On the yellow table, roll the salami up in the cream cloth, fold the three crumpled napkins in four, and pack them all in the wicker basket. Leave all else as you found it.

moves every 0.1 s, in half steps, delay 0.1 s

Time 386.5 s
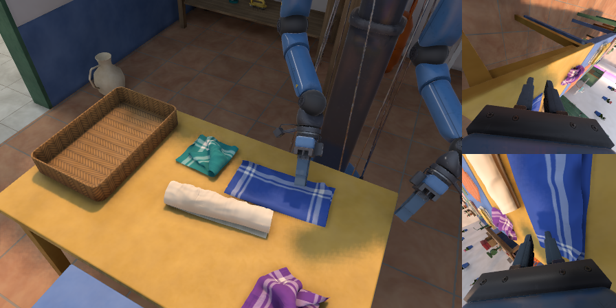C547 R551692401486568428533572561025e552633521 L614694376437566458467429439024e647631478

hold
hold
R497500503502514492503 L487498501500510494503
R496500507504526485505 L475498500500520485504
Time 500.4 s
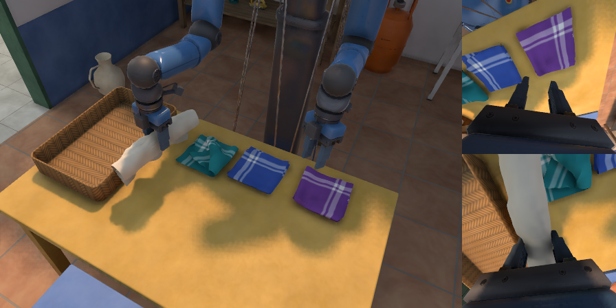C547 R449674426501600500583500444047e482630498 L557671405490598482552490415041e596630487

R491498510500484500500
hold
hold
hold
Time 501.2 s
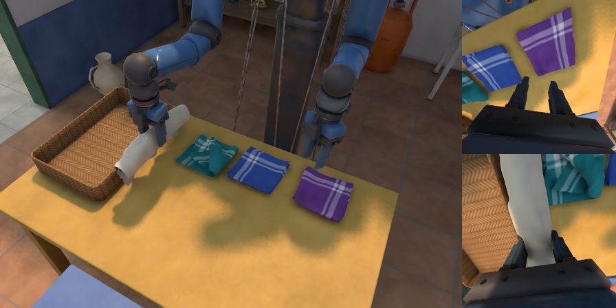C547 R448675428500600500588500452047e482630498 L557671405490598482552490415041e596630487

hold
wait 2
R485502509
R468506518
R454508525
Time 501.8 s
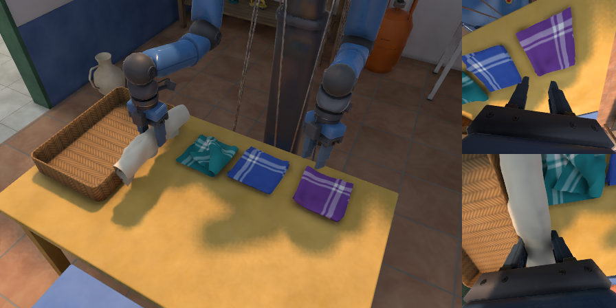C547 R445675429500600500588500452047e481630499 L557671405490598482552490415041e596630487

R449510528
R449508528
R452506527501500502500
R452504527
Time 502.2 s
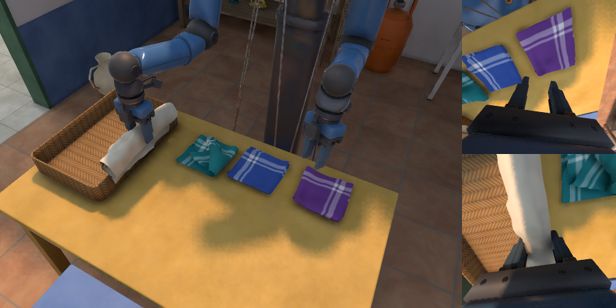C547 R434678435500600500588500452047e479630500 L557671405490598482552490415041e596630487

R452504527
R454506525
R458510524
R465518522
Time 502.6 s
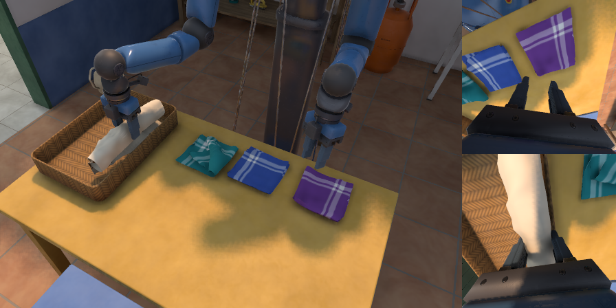C547 R424680441500600501588500452047e476630500 L557671405490598482552490415041e596630487

R469526517
R471532515
R471534515
R468532518499500502500
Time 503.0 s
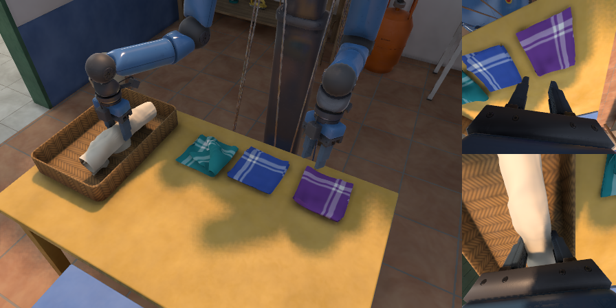C547 R417686445500600501588500452047e473629500 L557671405490598482552490415041e596630487

R465526522501500504500
R461520523503500505500
R459516522503500505500
R459512522503500505500
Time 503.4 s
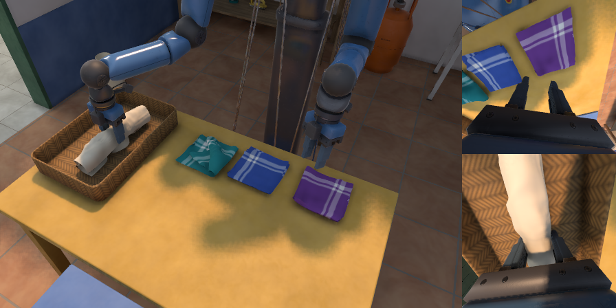C547 R408693449497600502588503452047e470628500 L557671405490598482552490415041e596630487

R461510523502500507500
R459506522502500507500
R459504522503500505500
R461502523503500505500
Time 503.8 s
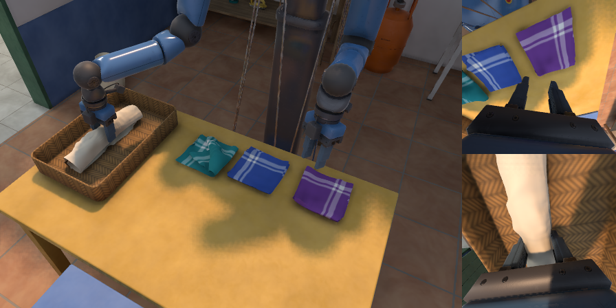C547 R399695454493600504588508452047e466627499 L557671405490598482552490415041e596630487

R461502523503500505500
R466500518503500505500
R476500512503500505500
R488498507
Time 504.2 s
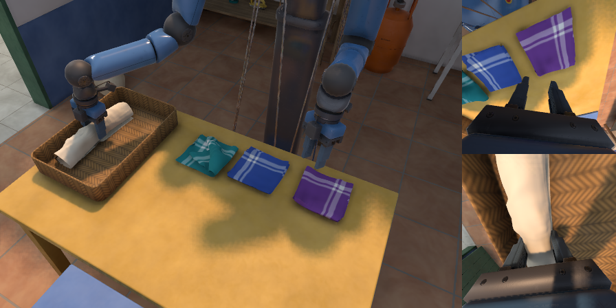C547 R391696459490599506587511453047e463626499 L557671405490598482552490415041e596630487

hold
hold
R502498501
hold
R500502500
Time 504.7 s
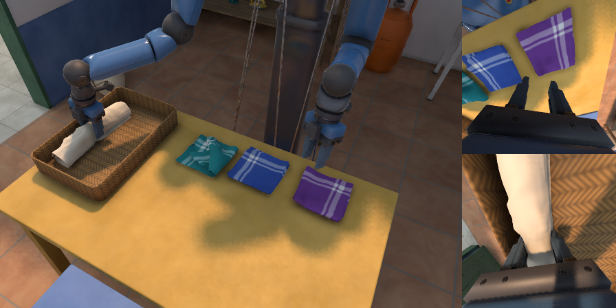C547 R390696459489599506587512453047e463626499 L557671405490598482552490415041e596630487

R498504501
R498506501
R498506501
R499504502
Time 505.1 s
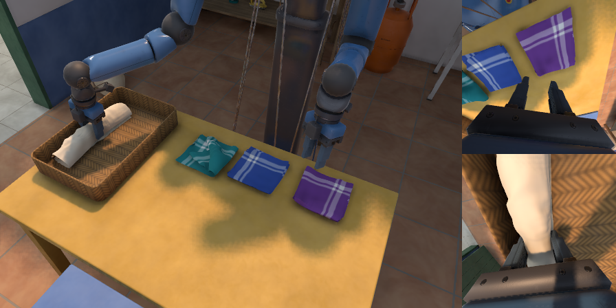C547 R390698459489599506587512453047e462626499 L557671405490598482552490415041e596630487

R499506502
R499510502
R500498500
R499496502
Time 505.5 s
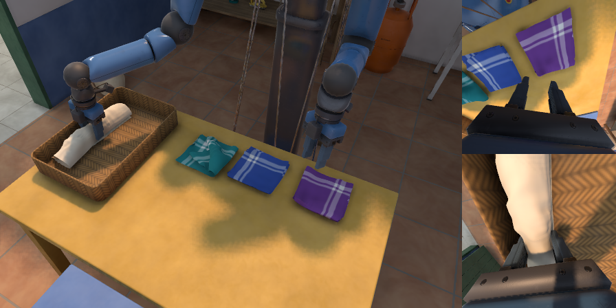C547 R390698459489599506587512453047e462626499 L557671405490598482552490415041e596630487

hold
hold
hold
hold
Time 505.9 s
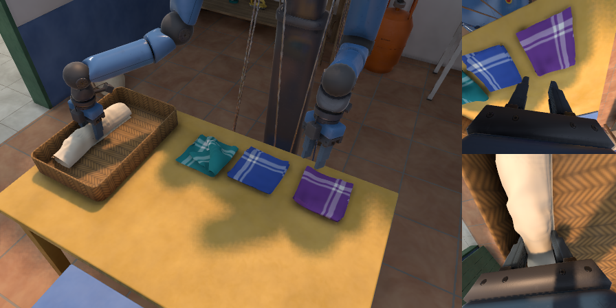C547 R389698460489599506587512453047e462626499 L557671405490598482552490415041e596630487

R502498501500500500510
R502500499500500500513
hold
R504498499
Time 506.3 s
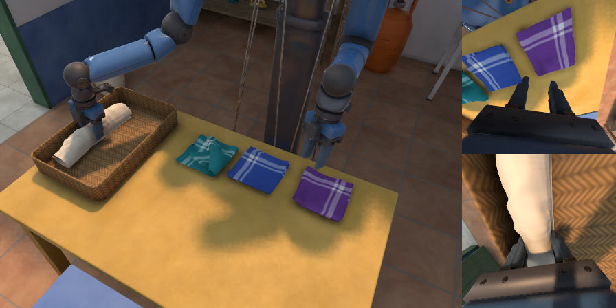C547 R390698459489599506587512453054e462626499 L557671405490598482552490415041e596630487

R504496499
R505492497
R505480497
R504468499
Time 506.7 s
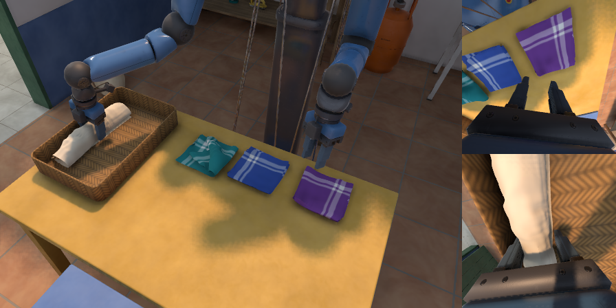C547 R391697459489599506587512453060e463626499 L557671405490598482552490415041e596630487

R505452497
R507436496
R509424496
R509422496
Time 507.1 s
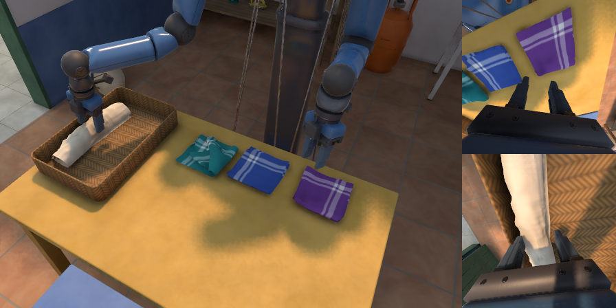C547 R392685458489599506587512453060e464627500 L557671405490598482552490415041e596630487

R505450497
hold
R500500500
hold
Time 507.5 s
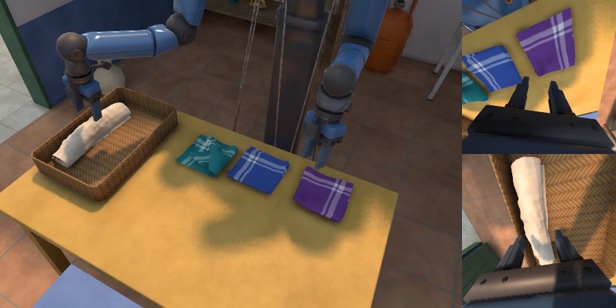C547 R393676458489599506587512453060e464627499 L557671405490598482552490415041e596630487

hold
B497494500
B493485500
B488475500
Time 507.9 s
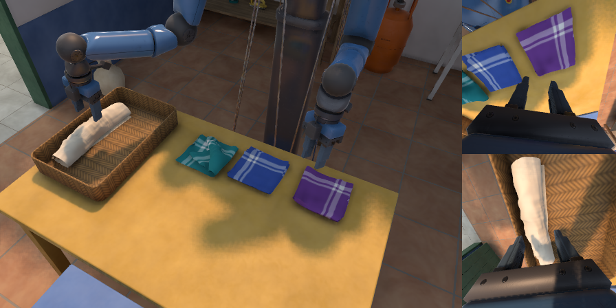C547 R392676459489599507587513453060e463627502 L556671406489598482552490415041e594630490

B484469500
B482465500
B484466500
B487472500
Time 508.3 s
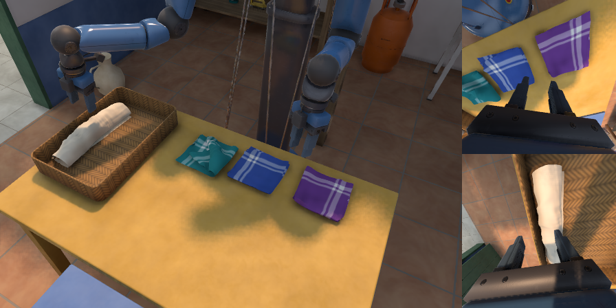C547 R383676472489599506587512453060e453627515 L547671420490598482552490415041e585630503

B491481500
B495492500
hold
hold
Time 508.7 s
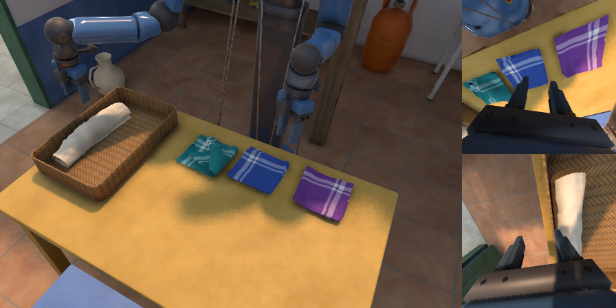C547 R378676479490599506587512453060e450627520 L542671427490598481552489415041e582630508

hold
hold
hold
hold
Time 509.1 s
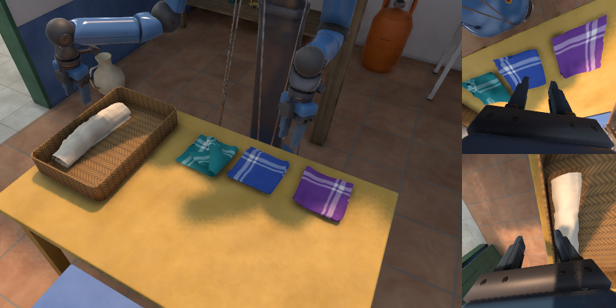C547 R379676478489599506587512453060e450627520 L543671426490598482552490415041e582630507

hold
hold
hold
R515498491501484498497 L496502501500496500500
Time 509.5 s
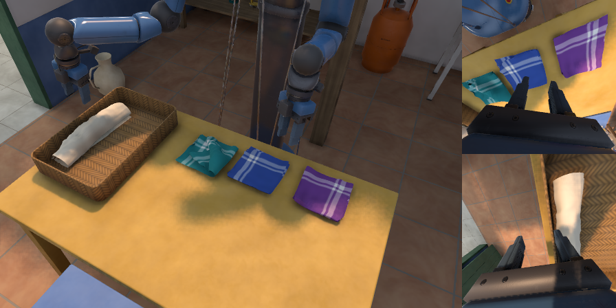C547 R379676479489599506587512453060e450627520 L542671426490598482552490415041e582630508

R527498484501468496495 L488502505499494502500
R537496479499462496500 L486504507499494502500
R545494472499462496500 L484506506501494502500
R551494470499462496495 L482506506501492502500
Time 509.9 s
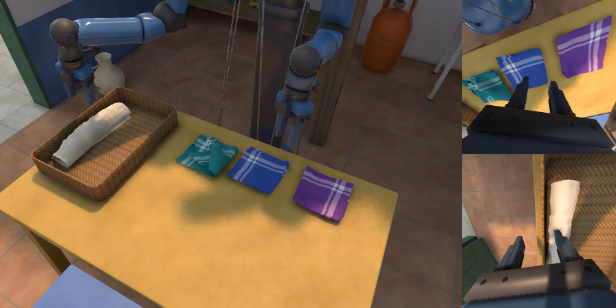C547 R385675475491599504596510474055e454628521 L540672427490598481556490418041e583630507

R554494467501462496495 L482506506499492502500
R557494465501462496500 L480506507499494502500
R559494466500462494500 L477506508499494502500
R561492464500462494500 L477508508499492502500
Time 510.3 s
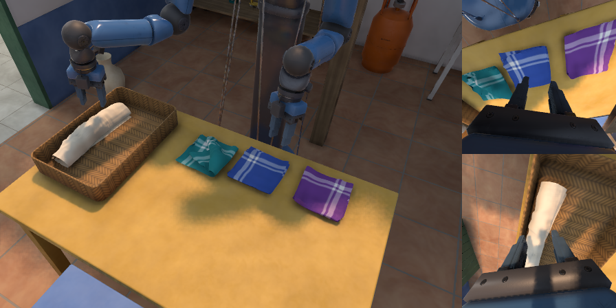C547 R397674467493600502600507503050e459629521 L536673428489598481560491421041e584630506

R564494463499462496496 L477508510501492502500
R564496463499462496500 L477508508501494502500
R563494465502462494500 L479508509499494502500
R561494464502462494500 L479508509500494500500
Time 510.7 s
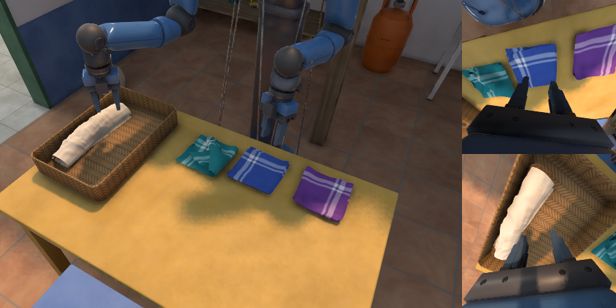C547 R411673459496600500595504532046e463630520 L530675430489597480565492424041e586631504

R559496466499462496495 L479508509502494501500
R558498468499462496500 L479508509501492502500
R555500471499464496500 L481506508499492502500
R551500472501464498500 L481506508499494502500
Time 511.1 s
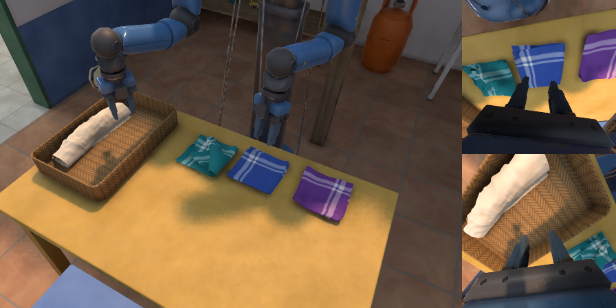C547 R424672452499600500581501558041e466630519 L526677432490597480569493428041e586631502

R551502472500462500500 L481506508501496502497
R551504472500460500500 L483508508501496502497
R552506475501462498496 L483508508499494502497
R550506474499462498500 L483506508499494502500
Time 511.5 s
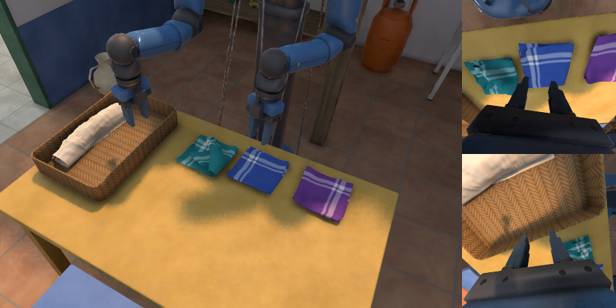C547 R436673446499600501560500580041e468630517 L522679434489597480572494431041e586631500

R550506474498462499494 L483506508499496502500
R550508474500462500500 L483508508499496502500
R550510474500462500500 L483508508501494502500
R550510474500462500500 L485506509502494501500
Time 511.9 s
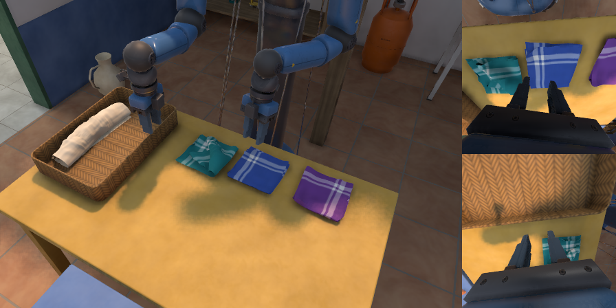C547 R447675440500600500534500594035e471629515 L518681436489597479575494434038e586631498

R550510476500462500500 L485506509500496500500
R547512477501462498500 L484508506499496502500
R545512477499462498496 L484508506499494502500
R545512477498462499500 L485508509501494502500
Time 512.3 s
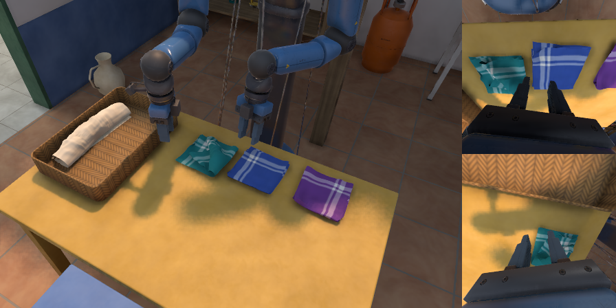C547 R458678434500600501505499600035e473629512 L515682437489597479578495437038e585632497

R545512479500464500495 L485508509501496502500
R545514479500464500500 L486508507499496502500
R545514479500462500500 L486510507499494502500
R542514480500462500500 L484510506500494500500
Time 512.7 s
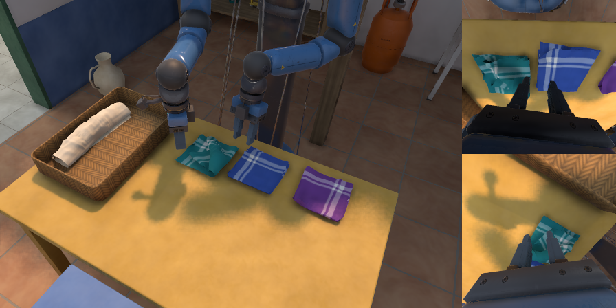C547 R468681429500600500477500597030e475628508 L511684439488597479580496440038e585632495

R542516480500462500500 L484512506502494501500
R544520481501462498500 L484514506501496502500
R544522481499462498500 L484514506501496502500
R544524483498462499497 L484514504499494502500
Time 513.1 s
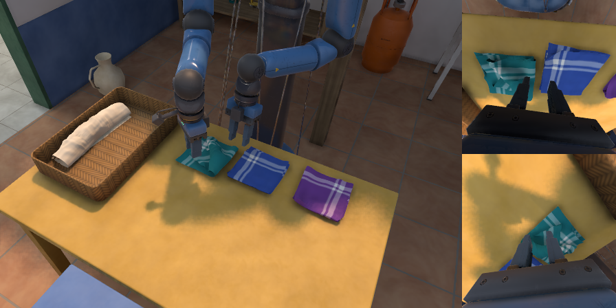C547 R478685425500600501449499586030e478626504 L508687440488597479582497443038e583632494

R542522482500462500500 L484516504500494500500
R538520483500462500500 L486514505502496501500
R535520486498462499500 L486512505501496502500
R528516489498462499500 L489510503499494502500
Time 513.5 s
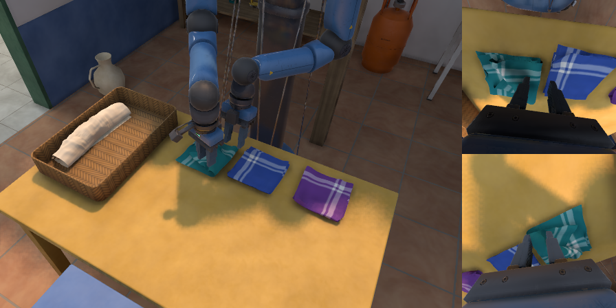C547 R487690421500600500426499567027e481624500 L504691441489597479585498447038e581633492

R521512491500466500500 L493508502
R512506495500480500500 L498504501500498500500
hold
hold
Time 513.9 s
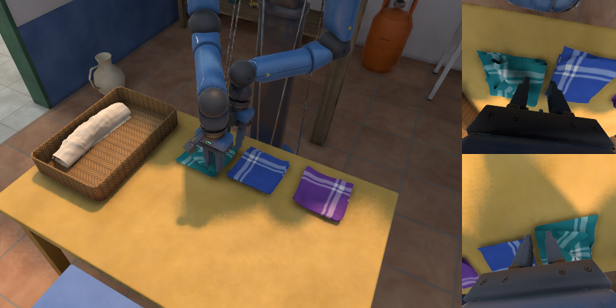C547 R491692419500600500414500551027e482623498 L503692441489597478586499449038e580633491

R499500502500500500500
R499502502 L499502502502500501497
R499510502 L499510502502500501497
R499518502 L499518502
R501526502 L499526502
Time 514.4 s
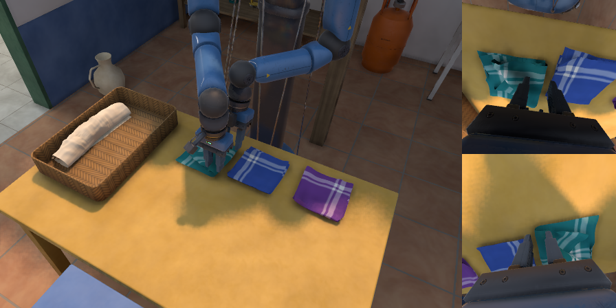C547 R491694420500600500414500551027e482623498 L503694442489597479586499449036e580633491

R501530502 L499528504
R499528504501500498500 L499526504
R499522504 L499520502499500502500
R499512502 L499512502
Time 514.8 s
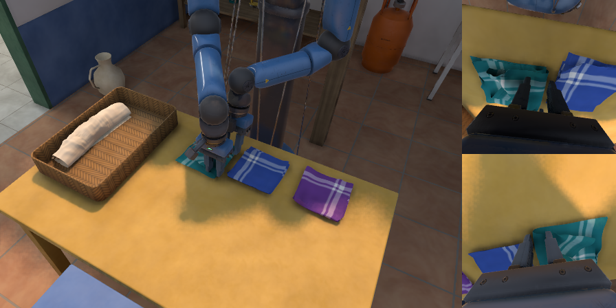C547 R491700420500600500414500551027e482623498 L503700442488597479586499449035e580633491

hold
hold
hold
R500502500 L500500500
R500504500 L500502500
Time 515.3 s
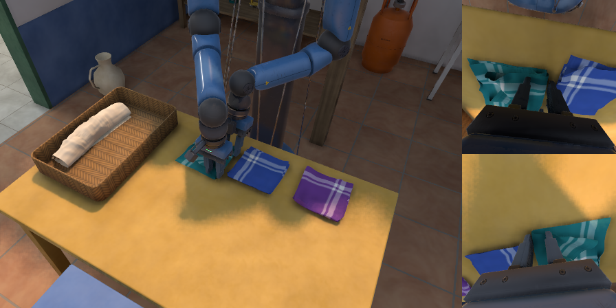C547 R491701421500600500414500551027e482623497 L503701443488597479586500449035e580633491

R500504500 L499504498
R502506501 L499504498
R502506501 L498504499
L500506500
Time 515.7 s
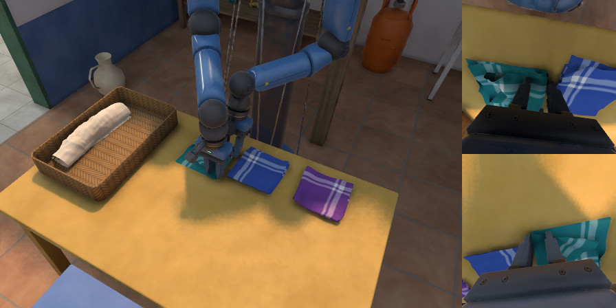C547 R491702421500600500414500551027e482623497 L503702442488597479586500449035e580633491

R500500500 L501506498
R500502500 L501506498
R498506499500500500495 L500506500500498500491
R498506499
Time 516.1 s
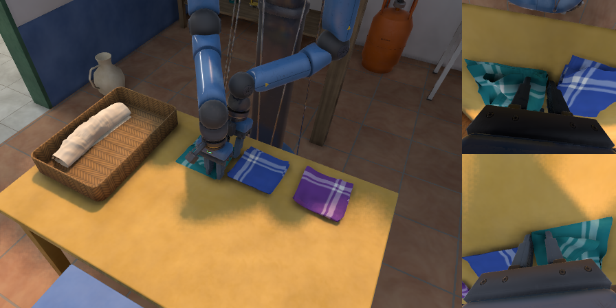C547 R491703421500600500414500551027e482622497 L502702442488597479586500449034e579633491

R500508500500500500493
hold
R500506500
hold
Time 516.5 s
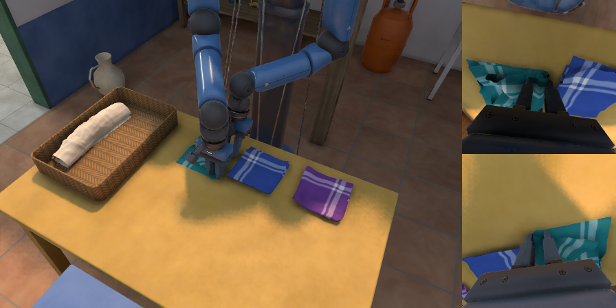C547 R491703421500600500414500551021e482622497 L502702442487597479586500450026e579633491

R500504500498500499495 L502506499501500498490
hold
L502506499
hold
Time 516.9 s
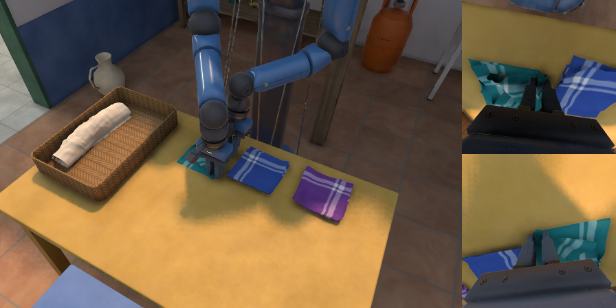C547 R491703421500600499414500551017e482623497 L502702442488597479586500450016e579633491

R500506500501500498492 L502506499499500498492
R500506500501500498492 L502506499498500499492
R500506500500500500495 L502506499500500500495
R500504500500500500495 L502506499501500498495
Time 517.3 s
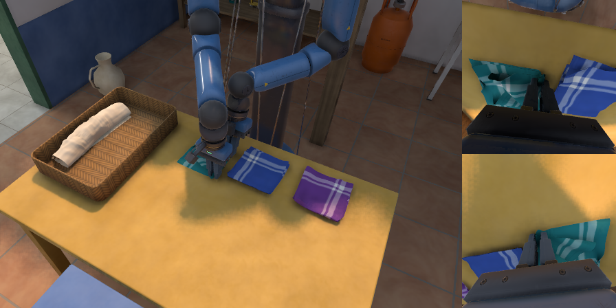C547 R491703421500600500414500551010e482623497 L502702442487597479586500450009e579633491

R500504500500500500495 L502506499501500498495
L502506501500500500495
hold
R499506502 L504508501
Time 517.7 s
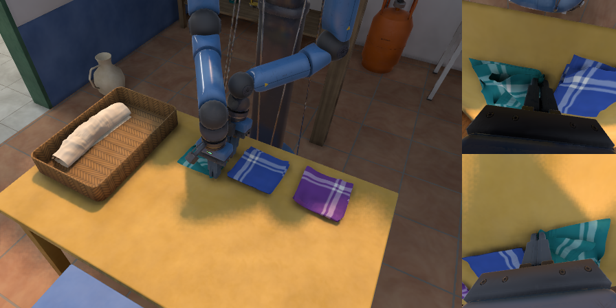C547 R491703420500600500414500551003e482623497 L502702442487597479586500450008e579633491

hold
hold
R498506499500500500497
hold
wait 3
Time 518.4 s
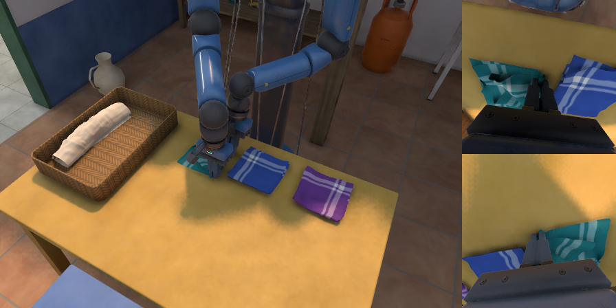C547 R491703420500600500414500551003e482623497 L502702442487597479586500450008e579633491

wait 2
R500492500500498500500 L504494499
R500476500 L504480499501498496500
R502464499500496500500 L502466499
R504456499 L502458499500498500500
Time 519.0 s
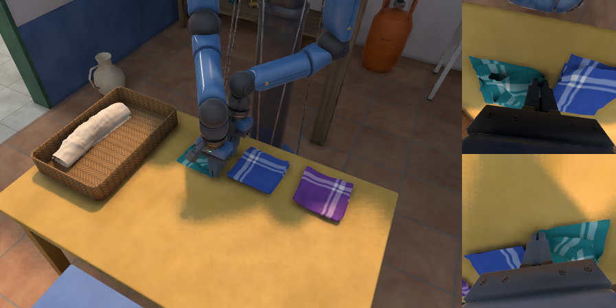C547 R491700420500600500413500550003e482623498 L503699442489597479587499450008e580633491

R504450499502498501500 L504454499500498500500
R502448499 L504452499
R500448500500506500500 L502450499501506498500
R497450505500516500500 L502450499502516499500
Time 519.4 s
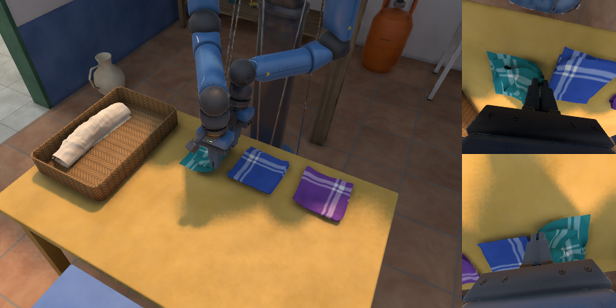C547 R491689420500600500413500549003e482624499 L504689442489597479587499451008e580633492

R493446513500522500500 L504446501502524501500
R489444520502526501500 L505444505500526500500
R487446526502528501500 L508446510500526500500
R487452527500528500500 L510452511500526500500
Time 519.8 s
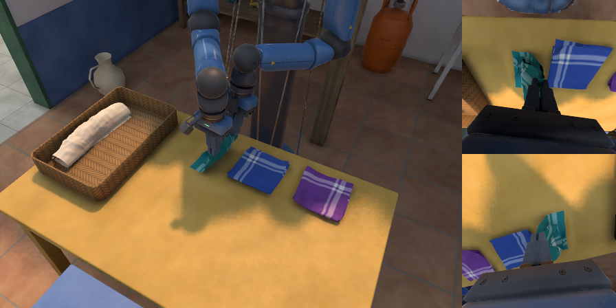C547 R490676423500600500423500564003e481625503 L504677442486597482577500436008e581632493

R486464529500528500500 L508464510500528500500
R488476530502528501500 L505476512500528500500
R489488532502530501500 L505486514500530500500
R493494535500532500500 L506494516500532500500
